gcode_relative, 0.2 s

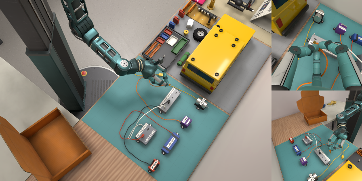R 473 -193 896, 75 -36 -55, -54 -82 -19, 4, tips 0 -3 149, 12 7 152, -13 7 152. Base. Camera 318 -731 2056, 0 39 -92, 100 -1 0

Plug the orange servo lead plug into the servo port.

G91 G1 X8.0 Y-3.1 Z1.4 A-11.3 B7.1 C8.2 S0.0
